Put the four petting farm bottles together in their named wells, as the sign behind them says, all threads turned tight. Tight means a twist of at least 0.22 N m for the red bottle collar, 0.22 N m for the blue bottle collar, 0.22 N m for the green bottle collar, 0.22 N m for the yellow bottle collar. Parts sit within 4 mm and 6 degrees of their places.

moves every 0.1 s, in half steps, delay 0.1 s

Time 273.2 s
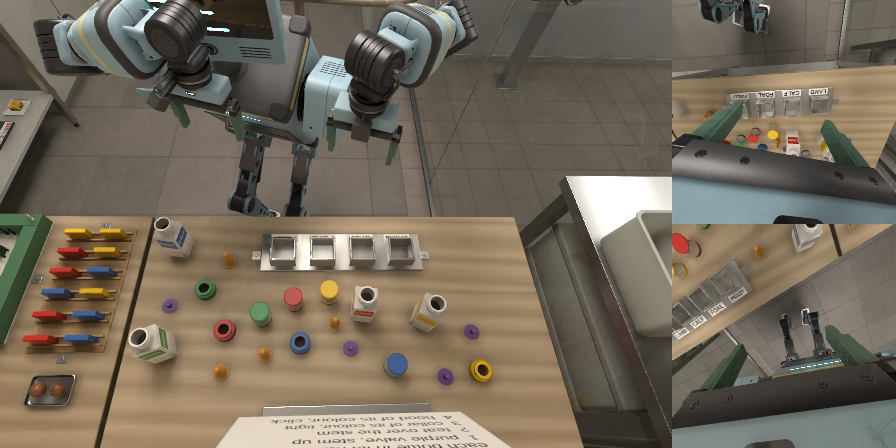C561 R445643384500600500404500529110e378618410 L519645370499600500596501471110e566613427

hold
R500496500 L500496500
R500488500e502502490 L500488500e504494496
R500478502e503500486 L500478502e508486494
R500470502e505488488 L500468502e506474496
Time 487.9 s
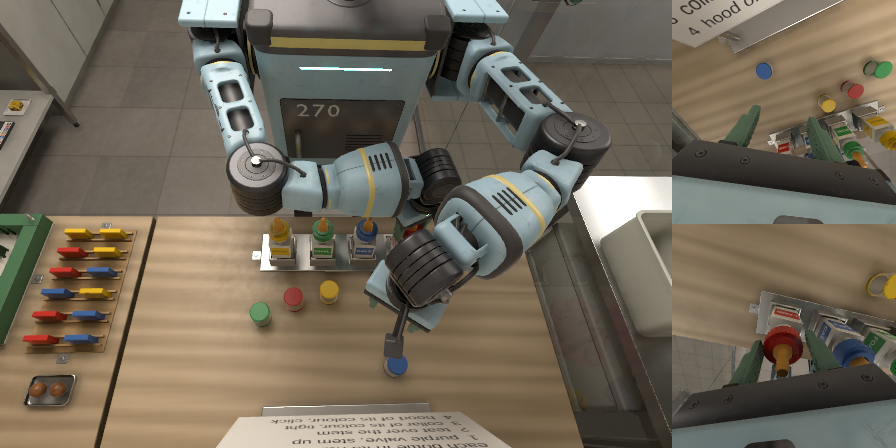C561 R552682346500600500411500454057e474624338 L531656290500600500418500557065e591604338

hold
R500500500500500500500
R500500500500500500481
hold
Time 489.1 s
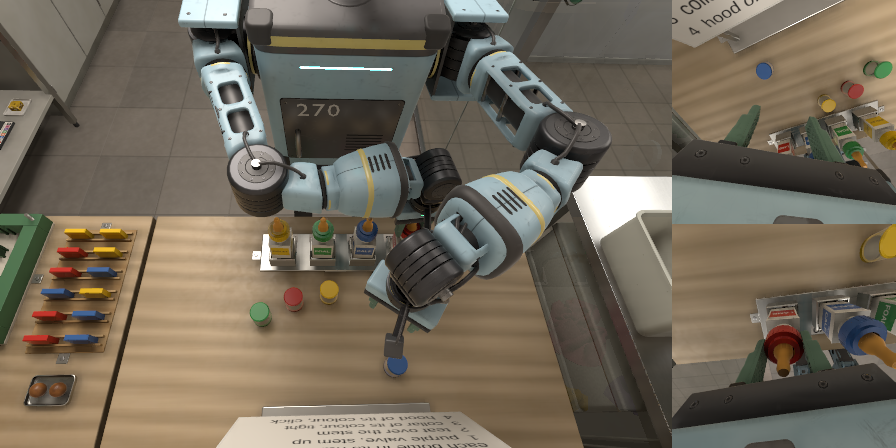C561 R552682346500600500400500498046e474625339 L531656290500600500418500557065e591603338

R500502500500602500500
R500502500500602500500
R500502498500602500500
R500502498500602500500
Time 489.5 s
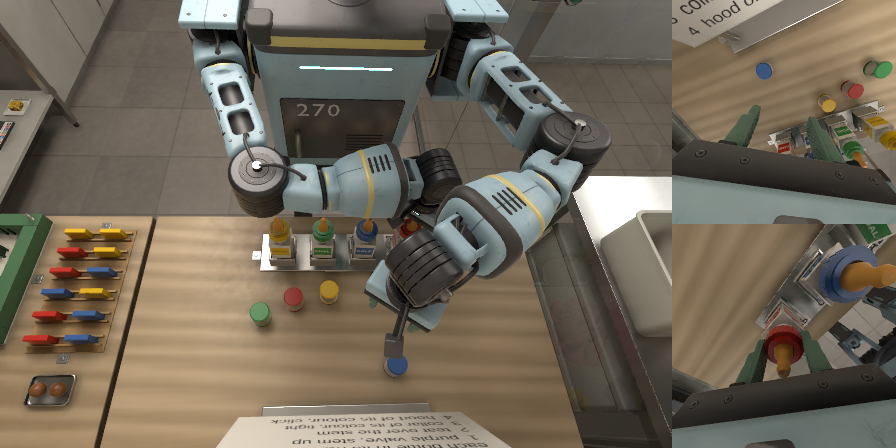C561 R552682346500600501427499569046e475626339 L531656290500600500418500557065e591603338

R500502498498602500500
R500502500498604500500
R500502498498602500500
R500502498498602500500
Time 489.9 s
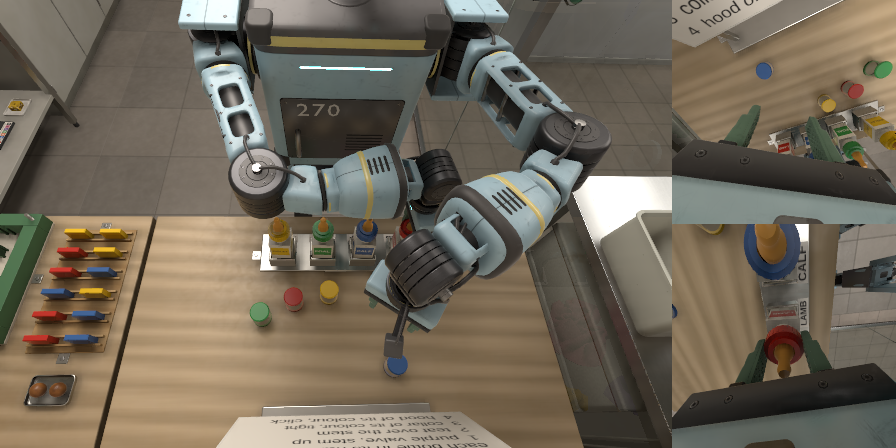C561 R552682346500600501496499600046e474628339 L531656290500600500418500557065e591603338

R500502498498604500500
R498502498498604500500
R498502498498602500500e500516502
R498502498498604500500
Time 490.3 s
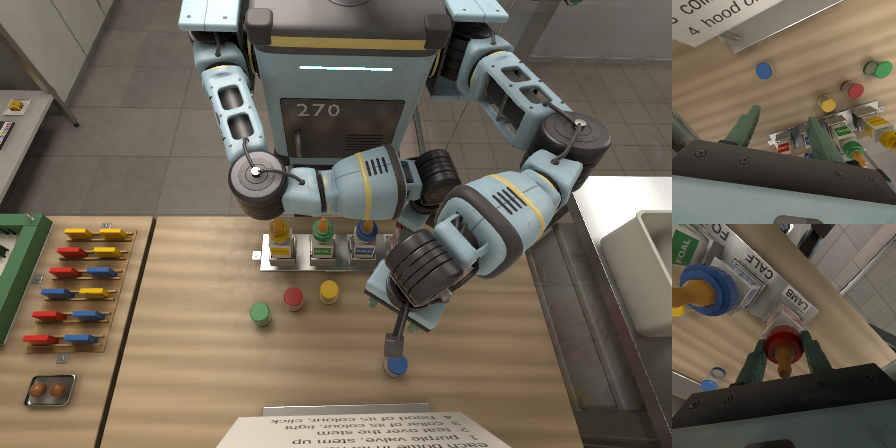C561 R552683346501600501568499573046e474630339 L531656290500600500418500557065e591603338

R500502498498602502500
R500502498498602502500
R500502500498602502500
R498502500500602500500
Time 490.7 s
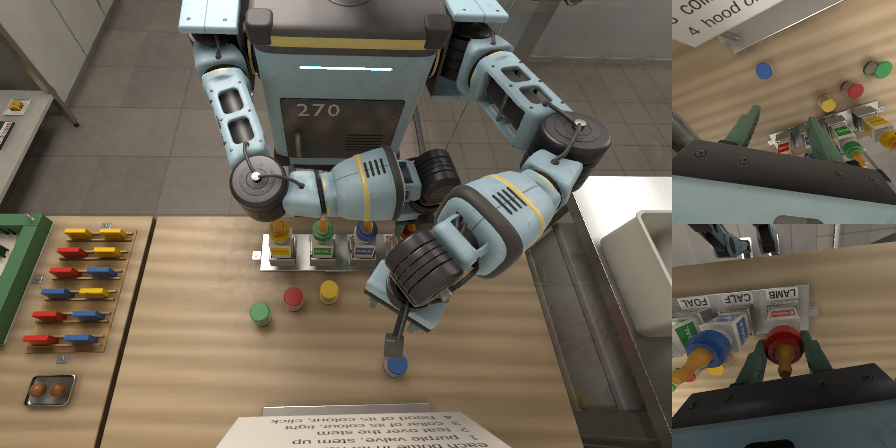C561 R552683346501600500600499504046e474633340 L531656290500600500418500557065e591603338

R498502500500602500500
R498502500500604502500
R500502500500594502500
R500502500500578502500
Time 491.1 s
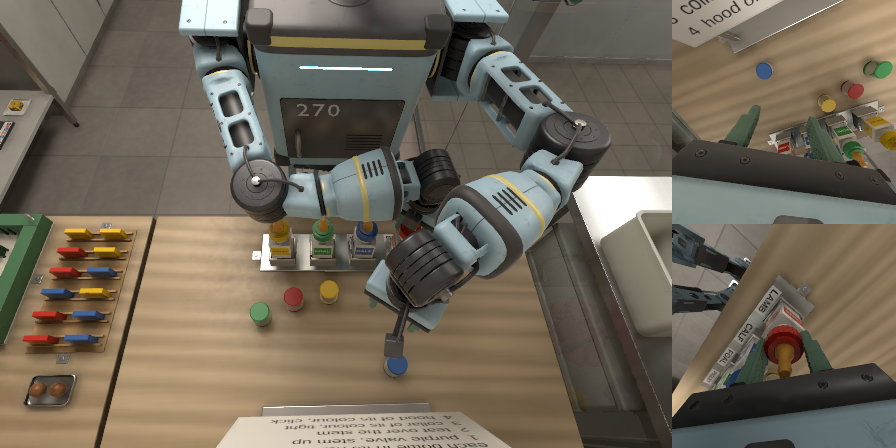C561 R552683346501600500575499434046e474636340 L531656290500600500418500557065e591603338

R498502500500558502500
R498502500500536500500
R498502500500520500500
hold
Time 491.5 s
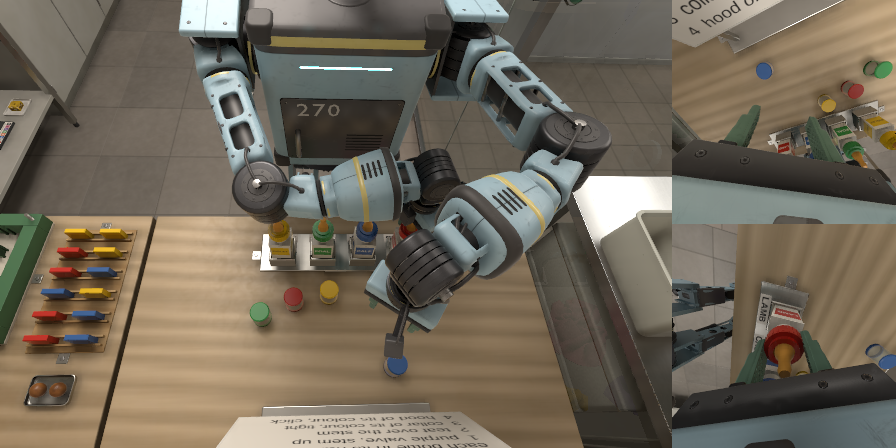C561 R552683346501600500545499411046e474637341 L531656290500600500418500557065e591603338

hold
R500502500500500502512
hold
hold
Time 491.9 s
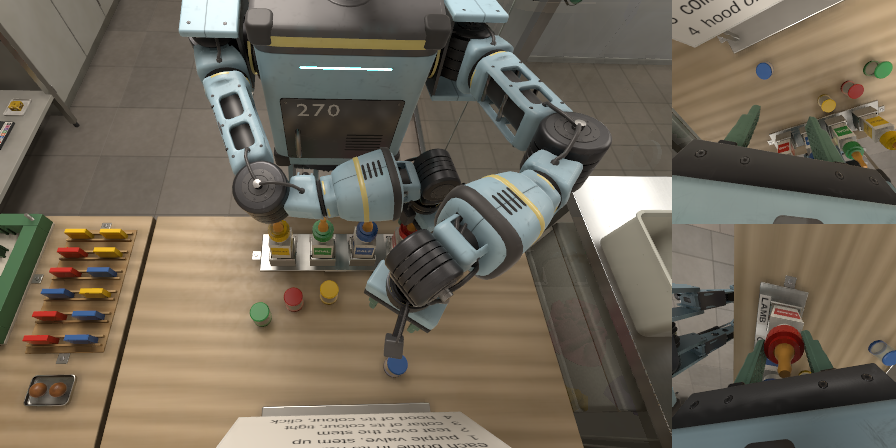C561 R552683346500600500542500409055e475638341 L531656290500600500418500557065e591603338

hold
R500498500500496500500
R500500500500478500500
R500500500500454500500
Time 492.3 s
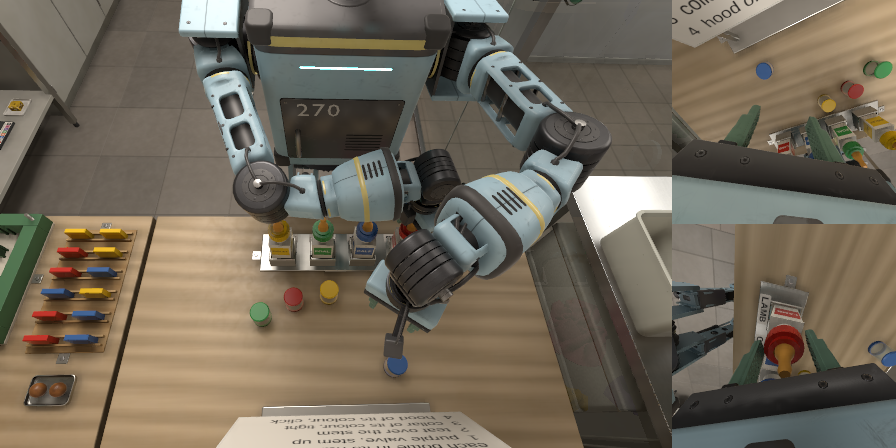C561 R552683346500600500546500411058e475637341 L530656290500600500418500557065e591603338

R500500500500428500500
R500500500502408500500
R500500500502400500500
R500500498500400500500
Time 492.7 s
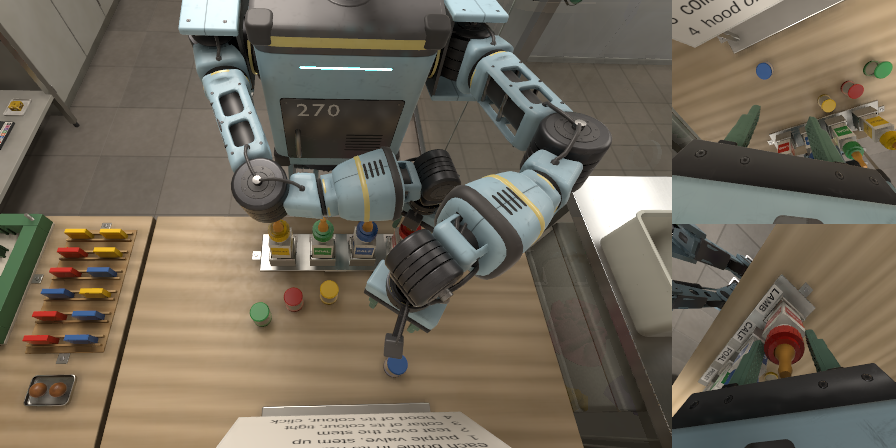C561 R552683346500600500587500451058e475635340 L531656290500600500418500557065e591603338

R500500500500398500500
R500500500500398500500e500494498
R500498500500398500500
R500500500500398500500
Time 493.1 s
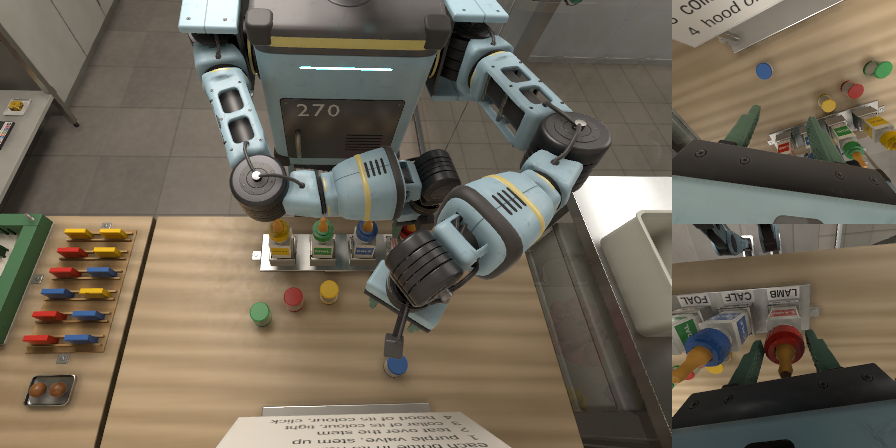C561 R552683346500600500597500526058e474632340 L531656290500600500418500557065e591603338

R502500500500398500500
R500500500500398500500
R500500502502398500500
R500500500502398500500
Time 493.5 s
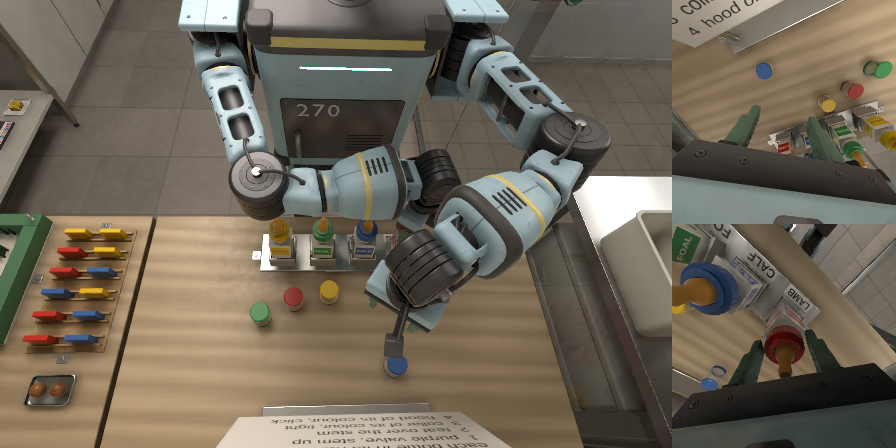C561 R552683346500600500551500586058e474630339 L531656290500600500418500557065e591603338

R500500500500400500500
R500500500500398500500
R500500500500396500500
R500500500500400500500
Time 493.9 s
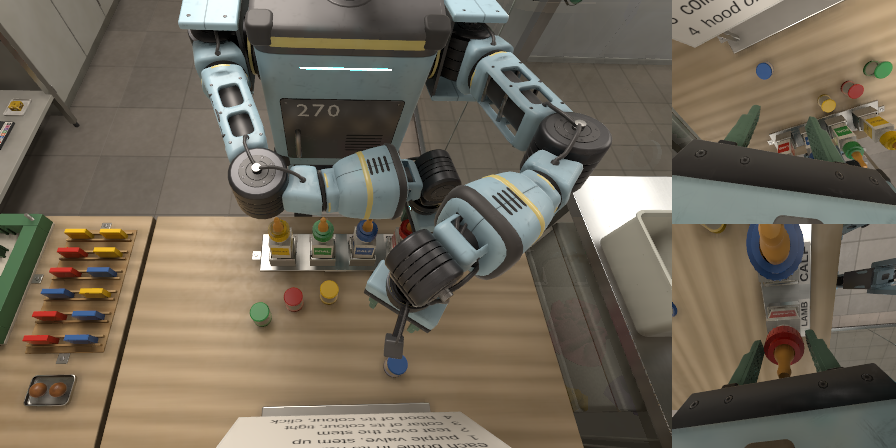C561 R552683346500600500475500597058e474628339 L531656290500600500418500557065e591603338

R500500500500400500500
R500500500500398500500
R500500500500398500500e500500500
R500500500500398500500
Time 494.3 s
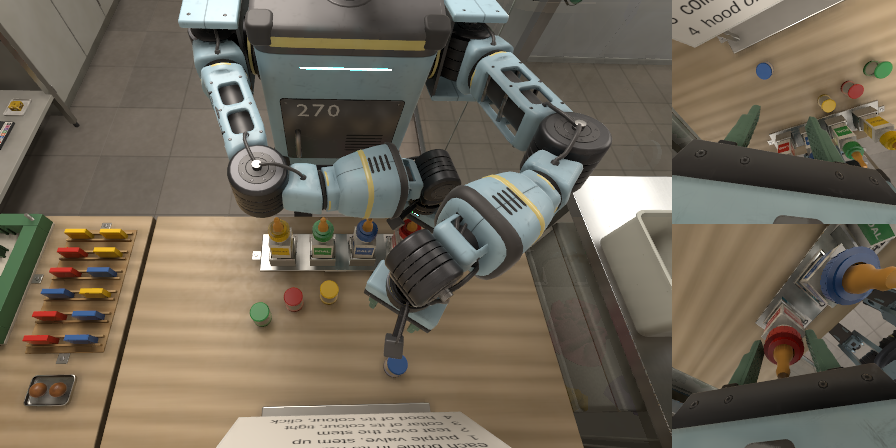C561 R552683346500600500415500552058e474626339 L531656290500600500418500557065e591603338

R500500500500400500500
R500498500500402500500
R500500500500414502500
R500500500500432502500
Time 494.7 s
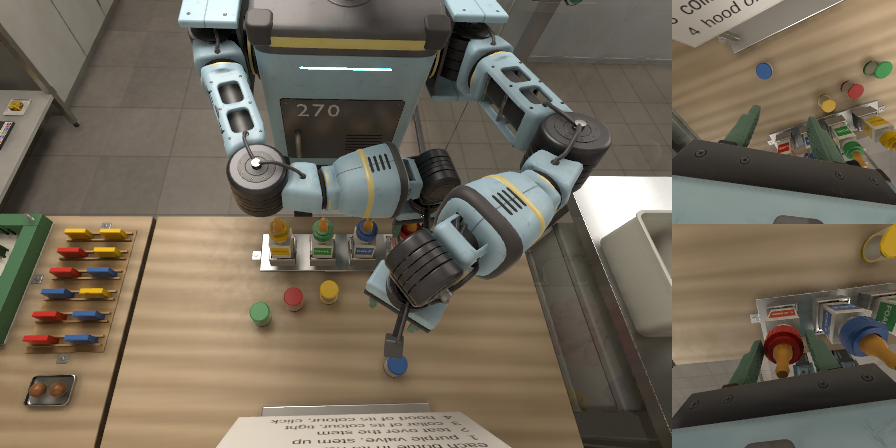C561 R552683346500600500402500480058e474625338 L531656290500600500418500557065e591603338

R500500500500454500500
R500500500500472500500
hold
hold
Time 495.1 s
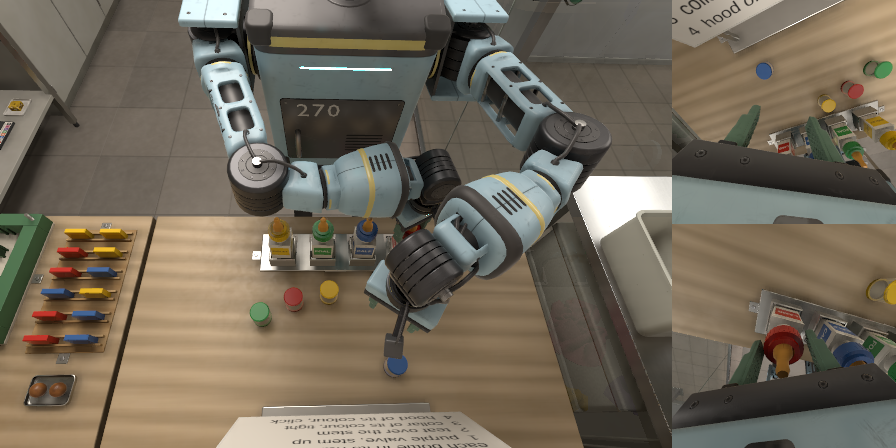C561 R552683346500600500413500451058e474624338 L530656290500600500418500557065e591603338

R500500500500500500500
R500500500500500500481
hold
hold
hold
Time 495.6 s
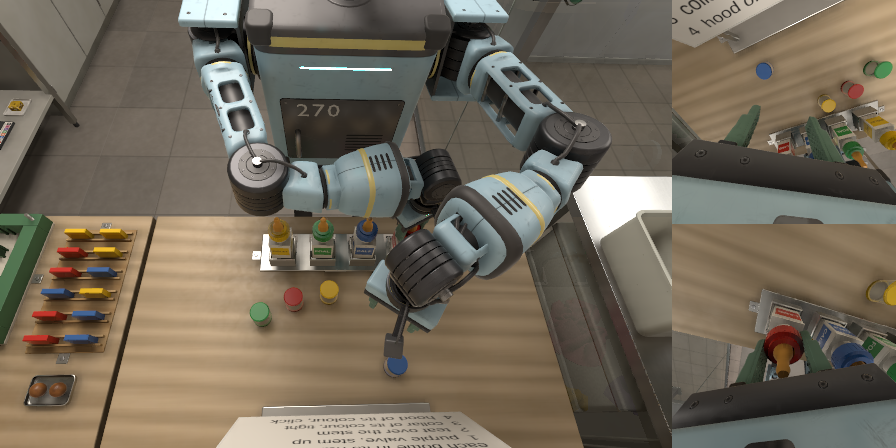C561 R552683346500600500413500451046e475624339 L531656290500600500418500557065e591603338

hold
R500500500500500500492
R500500500500512500500
R500500500500532500500
R500500500500558500500
R500500500500582500500
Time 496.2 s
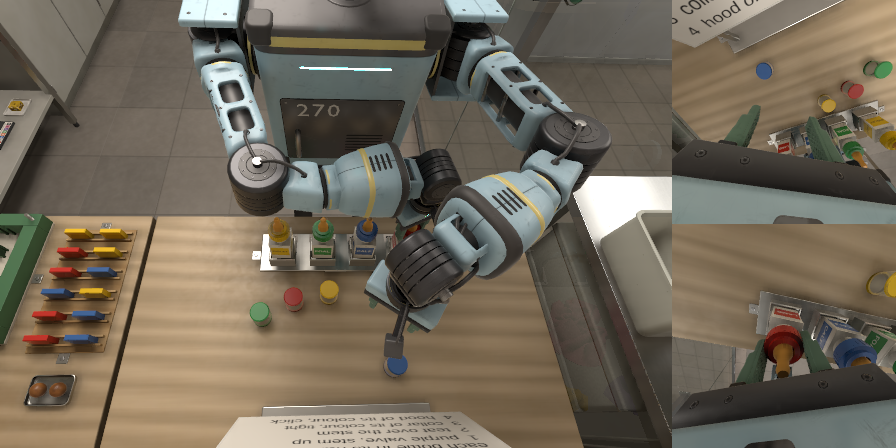C561 R552683346500600500408500461046e475624339 L531656290500600500418500557065e591603338

R500500498500596500500
R500500498500602500500
R500500498500604500500
R500500500498600500500e498512500
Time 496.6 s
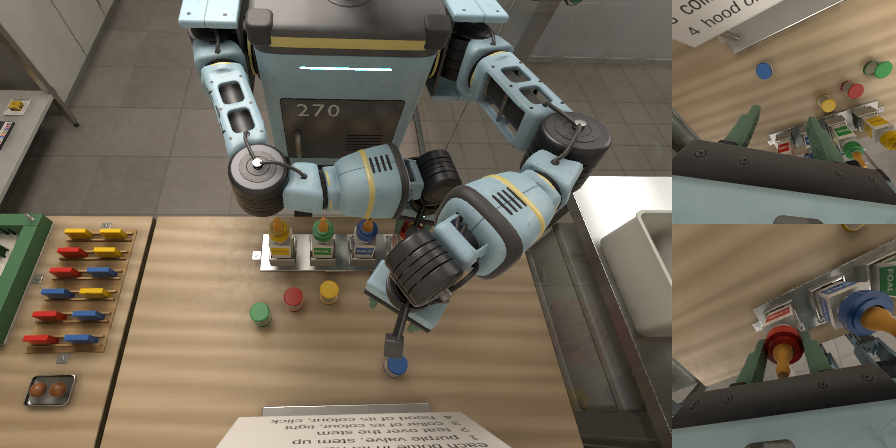C561 R552683346500600501404499529046e475625339 L531656290500600500418500557065e591603338

R500500500498602500500
R500502500498604500500
R500500498498602500500
R498500498498600500500
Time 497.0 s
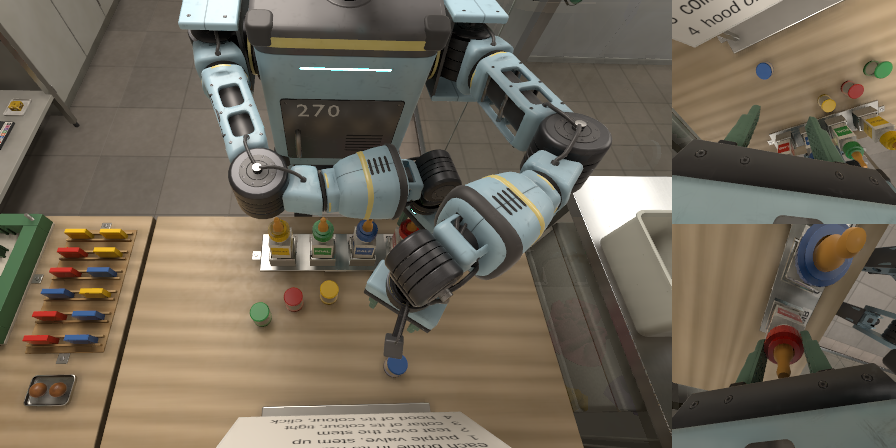C561 R552683346500600501452499588046e474628339 L531656290500600500418500557065e592604338

R500500498498602500500
R500502500498602500500
R500502500498600500500
R500500498498600500500
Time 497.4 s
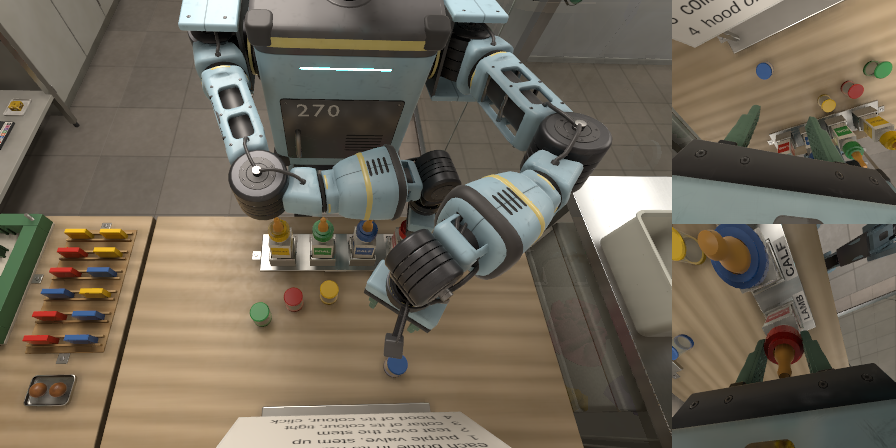C561 R552683346500600500527500596046e474629339 L531656290500600500418500557065e592604338

R500502498500604500500
R500502498500604500500
R498502500498602500500
R500502500498602502500
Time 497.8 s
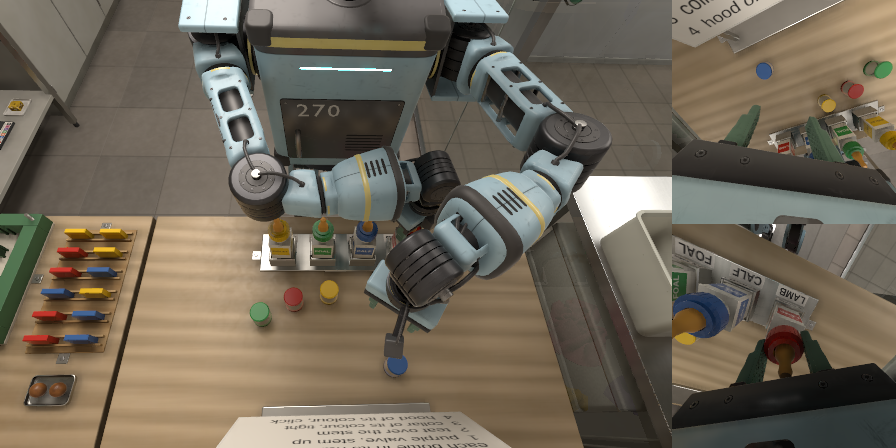C561 R552683346500600501587499550046e474631339 L531656290500600500418500557065e592604338

R500502500500602502500e502518506
R498502500500602500500
R498502500500600500500
R498502500500602502500
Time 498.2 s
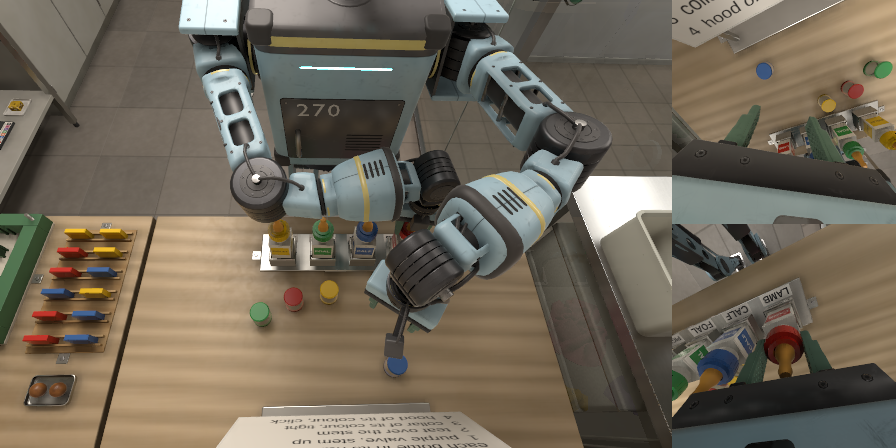C561 R552683346501600500597499476046e474634340 L531656290500600500418500557065e591603338

R500502500500594502500
R500502500500578502500
R498502500500558502500
R498502500500538502500
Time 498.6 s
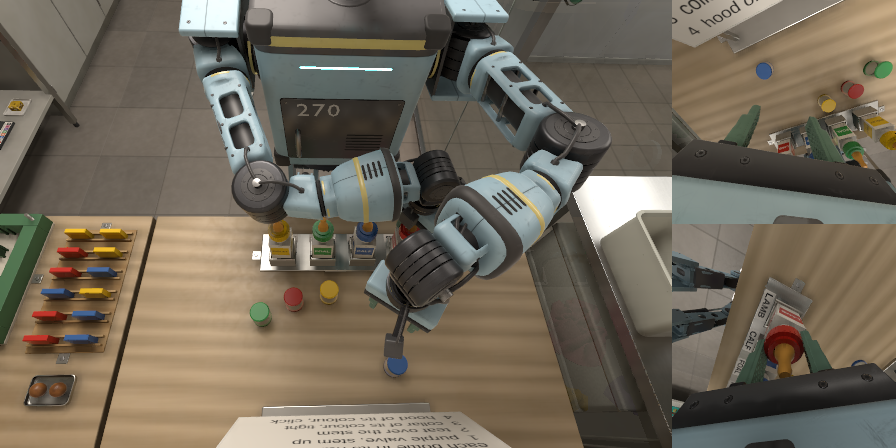C561 R552683346501600500559500419046e474637341 L531656290500600500418500557065e591603338

R498502500500520502500
hold
hold
R498502500500500502512
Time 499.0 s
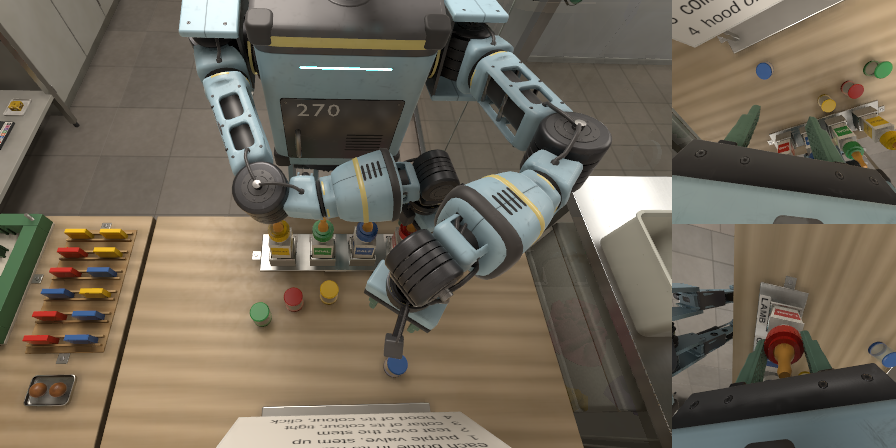C561 R552683346501600500543499410046e474638341 L531656290500600500418500557065e591603338

hold
hold
hold
R502498500500496500500
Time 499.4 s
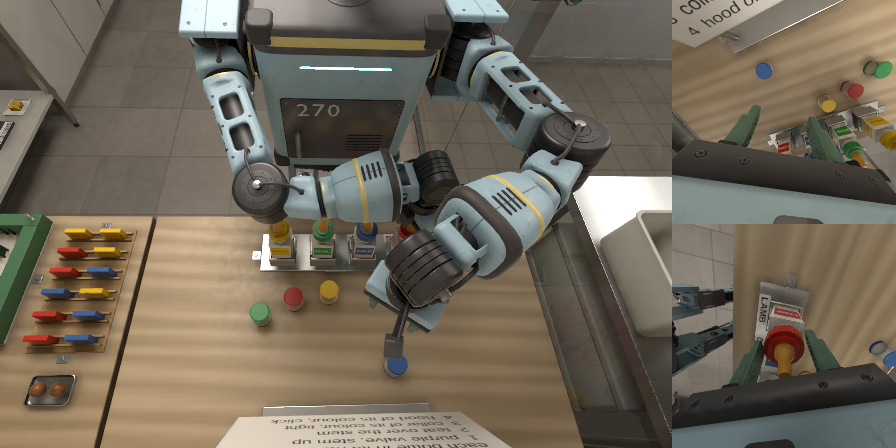C561 R552684346500600500543500410058e474638341 L530656290500600500418500557065e591603338

R502498500500478500500
R500500500500454500500
R500500500500428500500
R500500500500408500500
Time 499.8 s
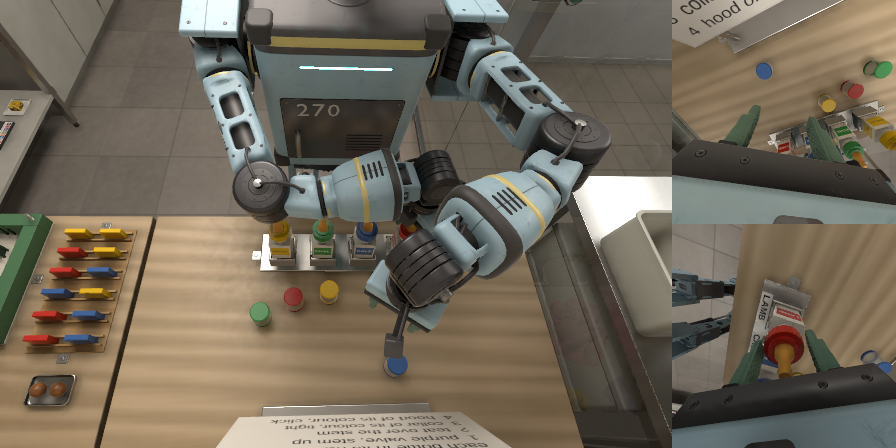C561 R552684346500600500558500419058e475637341 L531656290500600500418500557065e591603338

R500500500500400500500
R500500500500398500500
R500500500500398500500
R500500500500398500500
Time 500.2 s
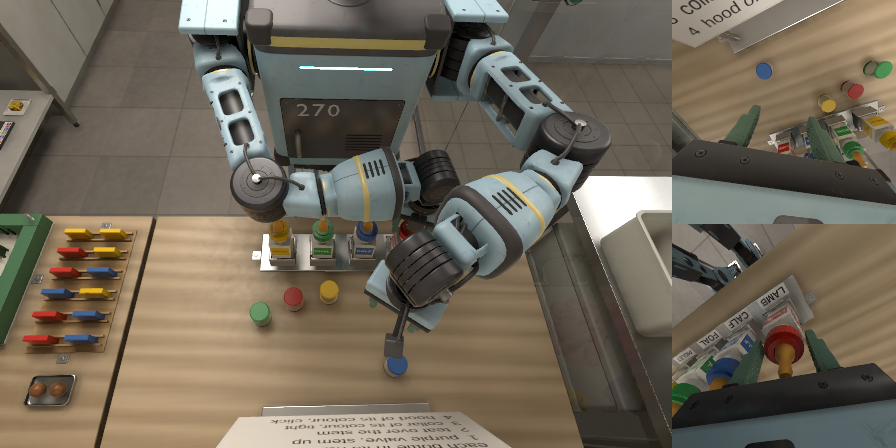C561 R552684346500600500598500478058e474634340 L531656290500600500418500557065e591603338

R500498500500400500500
R500500500500398502500e502496500
R500500500500398502500
R500500500502398500500
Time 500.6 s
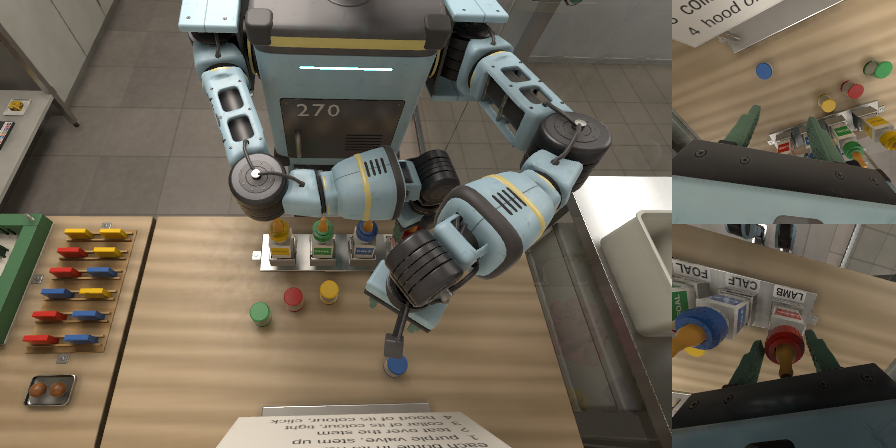C561 R552684346500600500585500553058e474631339 L531656290500600500418500557065e591603338

R500500500500398500500
R500500500500398500500
R500500500500398500500
R500500500500398500500
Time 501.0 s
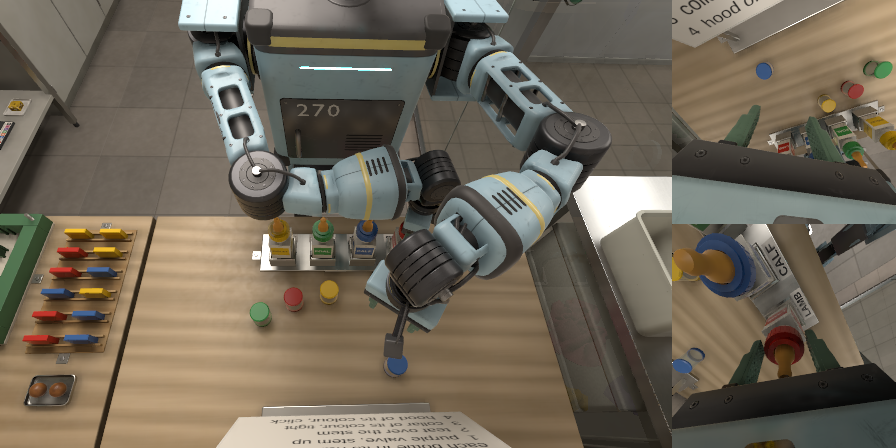C561 R552684346500600500524500597058e474629339 L530656290500600500418500557065e591603338

R500500500500398500500
R500500500502398500500
R500500500502398500500
R500500500500398500500
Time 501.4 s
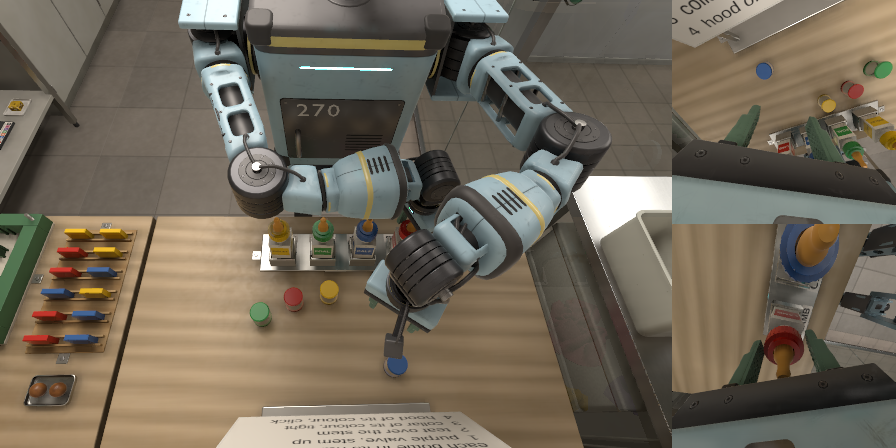C561 R552684346500600500449500586058e474627339 L531656290500600500418500557065e591603338

R500500500500398500500
R500500500500398500500
R500500500500398500500
R500498500500402500500
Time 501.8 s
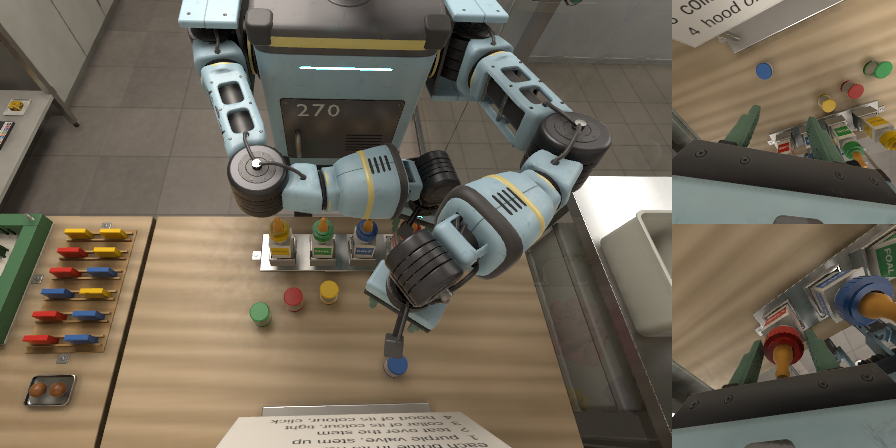C561 R552684346500600500403500526058e474625339 L531656290500600500418500557065e591603338

R502498500500414500500
R502500500500432500500
R500500500500454500500
R500500500500474500500
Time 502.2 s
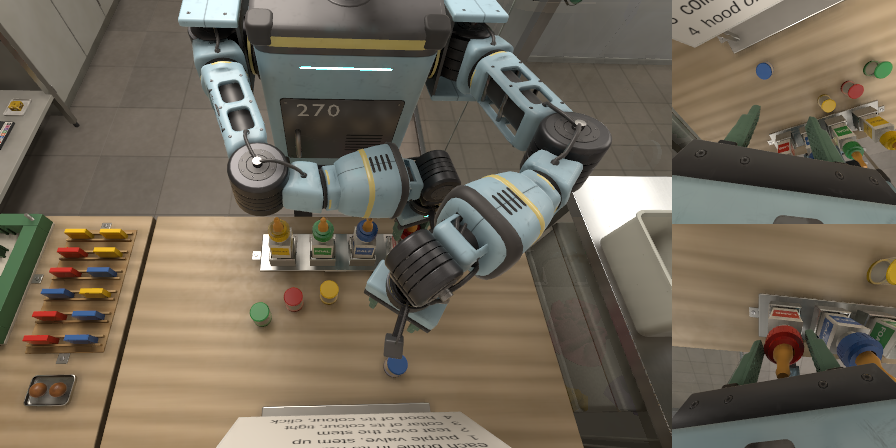C561 R552683346500600500407500462058e474624339 L531656290500600500418500557065e591603338

R500500500500488500500
hold
hold
R500500500500500500481
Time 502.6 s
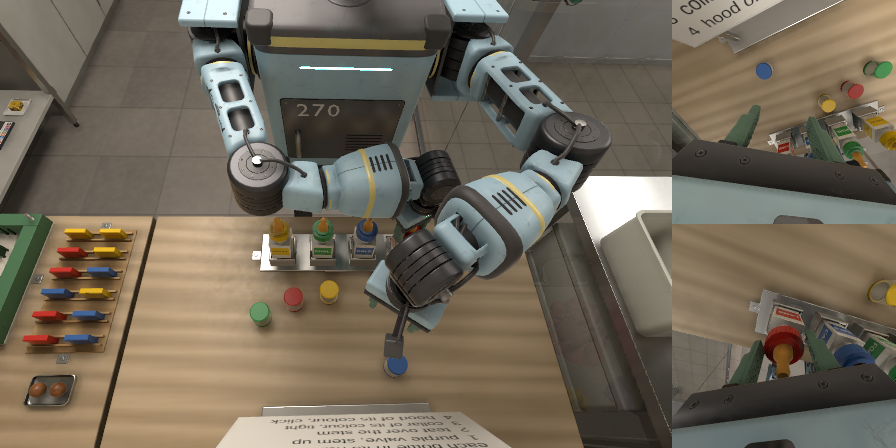C561 R552683346500600500413500451058e474624339 L531656290500600500418500557065e591603338

hold
hold
hold
R500500500500504500500e500508500
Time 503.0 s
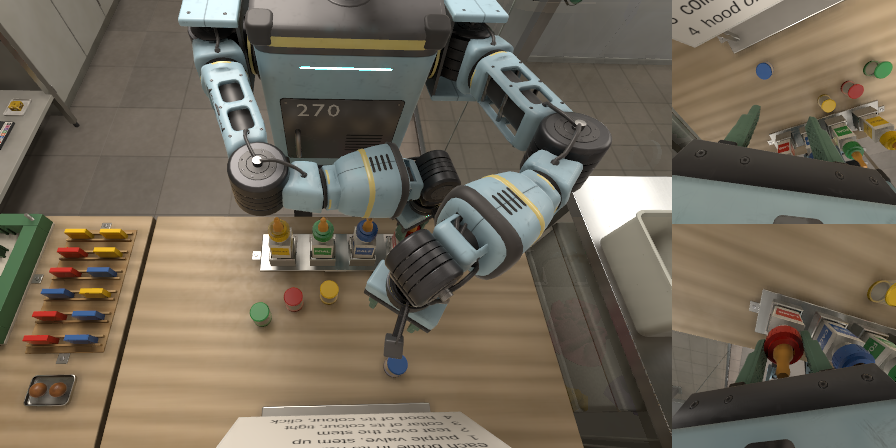C561 R552683346500600500413500451046e474624339 L531656290500600500418500557065e591603338

R500500500500522500492
R498500500500546500500
R498502500500572500500
R500502500500594502500
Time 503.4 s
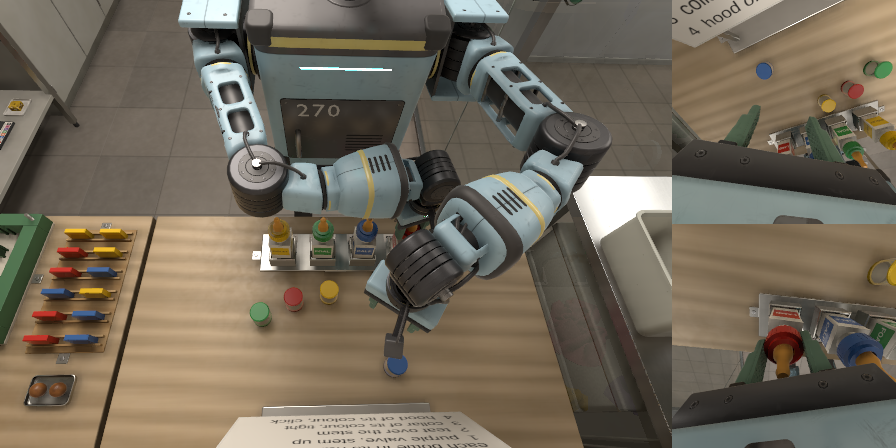C561 R552683346501600500404501474046e474625338 L531656290500600500418500557065e591604338

R500502500500602502500
R498502500500604500500
R498502500500604500500
R500502498500602500500
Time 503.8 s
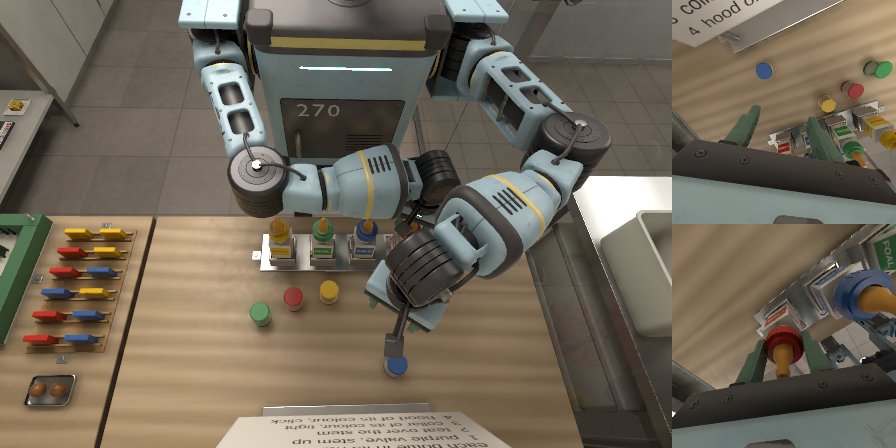C561 R552684346500600500413500548046e474626339 L531656290500600500418500557065e591603338

R500502498500604500500
R500502500500606500500
R500502500500604500500
R500502500500604500500
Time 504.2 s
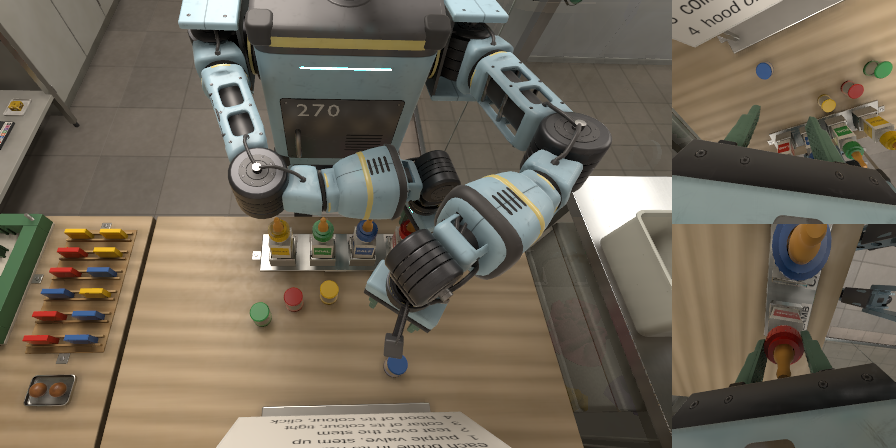C561 R552684346500600500473500596046e474627339 L531656290500600500418500557065e591604338

R500502498500604500500
R500502498500604500500
R500502498498606500500e500516502
R500502498498604500500
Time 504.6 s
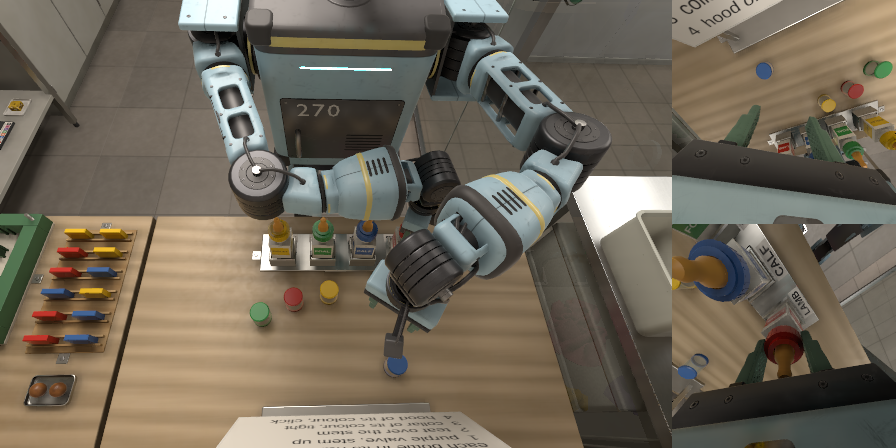C561 R552684346500600501549499587046e474629339 L531656290500600500418500557065e591604338

R500502498498604500500
R500502498500604500500
R500502498498604500500
R498502498498606500500
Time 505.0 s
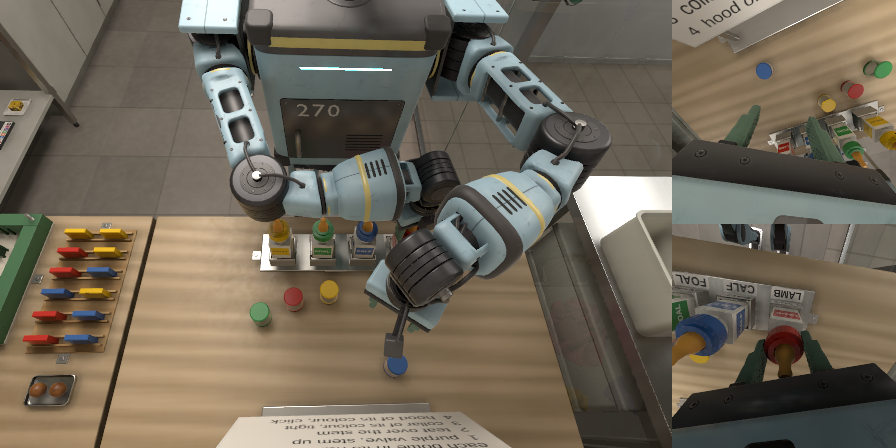C561 R552684346500600501596500526046e474632339 L531656290500600500418500557065e591604338

R500502500498604500500
R500502500500602500500
R500502498500586500500
R498502498500568500500
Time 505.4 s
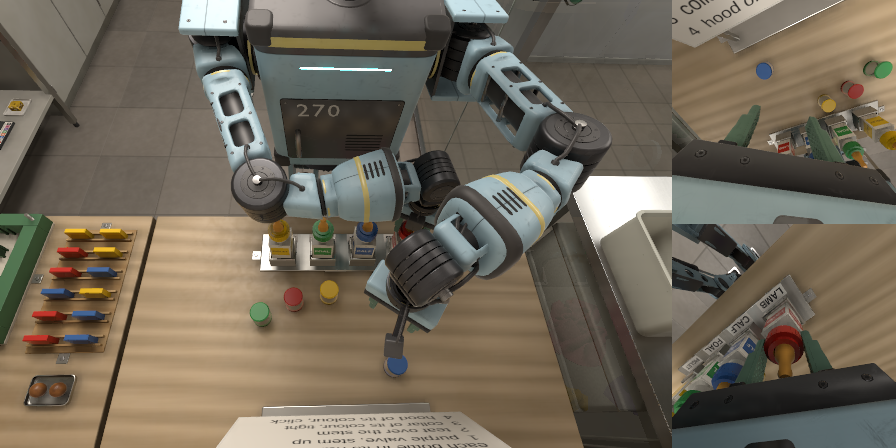C561 R552684346500600500588500452046e474635340 L531656290500600500418500557065e591604338

R498502498500550500500
R498502500500532500500
R498502500500518500500
R500502500 L500500500
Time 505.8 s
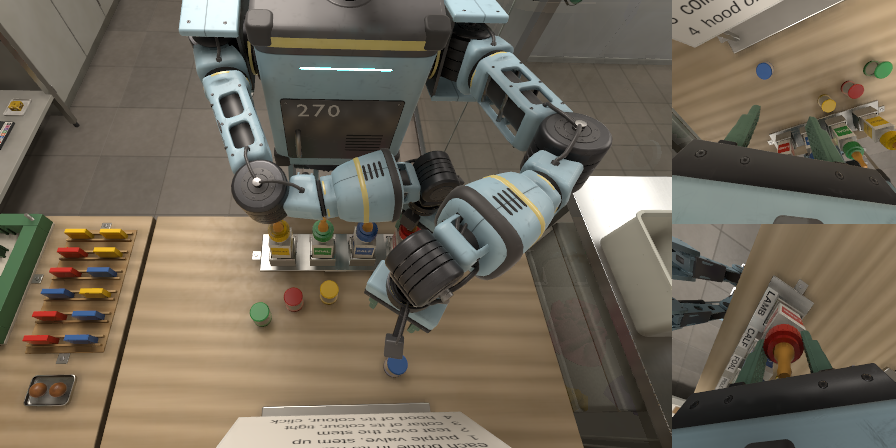C561 R552684346500600500571500429047e474636340 L531656290500600500418500557065e591604338

hold
hold
R498502500500506500512
hold
hold
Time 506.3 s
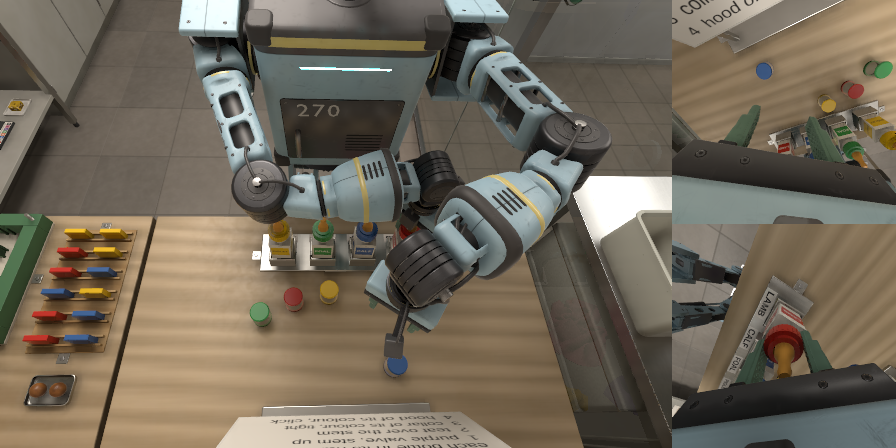C561 R552684346500600500569500428053e474636340 L531656290500600500418500557065e591604338

R502500500
hold
hold
hold
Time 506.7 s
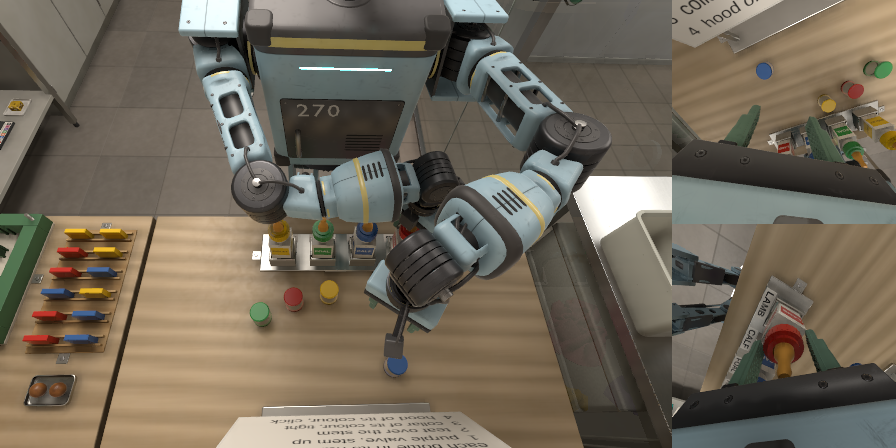C561 R552684346500600500568500427058e474636340 L531656290500600500418500557065e592604338

R500480500
R500458500500498500500
R496436500500494500500e498448490
R488422501500490500506e491426486
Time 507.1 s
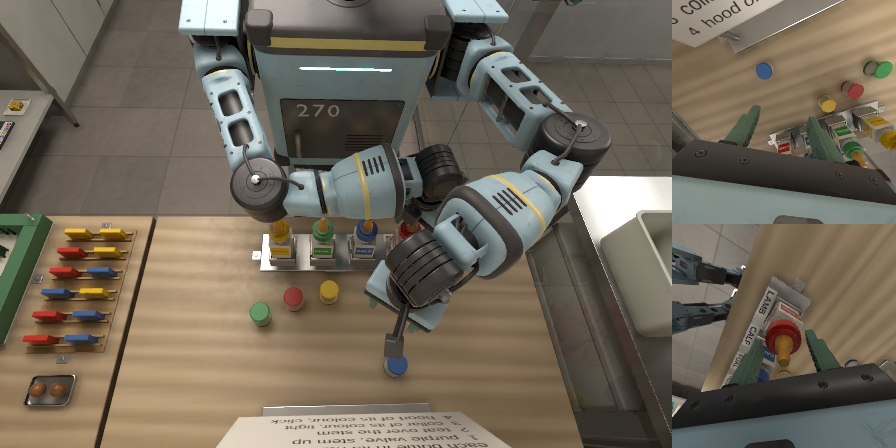C561 R552678346500600500569500427058e475634340 L531656290500600500418500557065e592604338

R472414501500486500500e473416485
R452416504500482500500e455422486 L498502500
R432430503500482500500e437442485 L486512507
R416446504502482500500e419446488 L473524513
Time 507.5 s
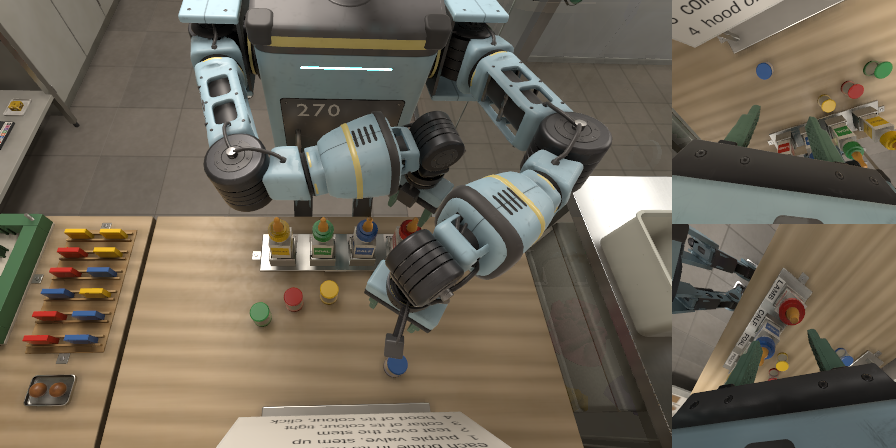C561 R544660346500600499577499436064e469617337 L530656290500600500418500557065e591603338

R406464504502482500500e409460490 L457538522500502500500
R402476505500482500500 L445542527500504500500e470512493
R398490507500482502500 L437558533500504500500e462520492
R396496507500480502500 L431556533500504500500
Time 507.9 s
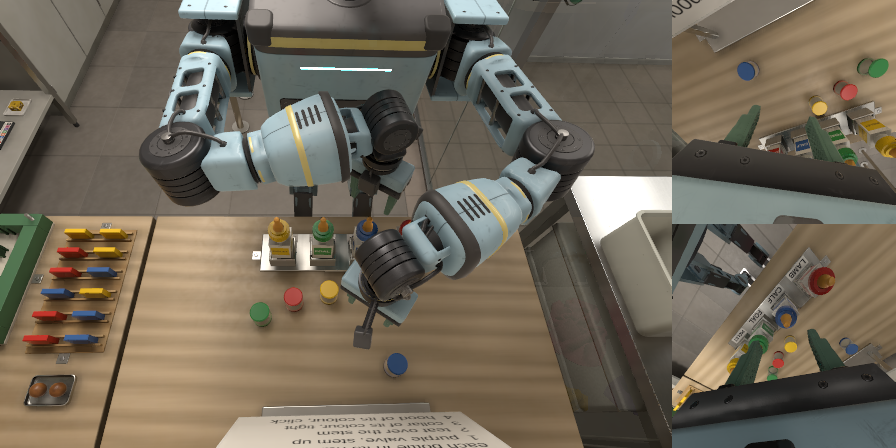C561 R523653347501600500585499447064e449609334 L520665295501600500419500558065e587606336

R396502505500480502500 L430560535500504500500
R396508505502482502500 L430562535500504500500
R398508505502482502500 L430558535500504502500
R398508505500482500500 L430558535500504502500e444528501
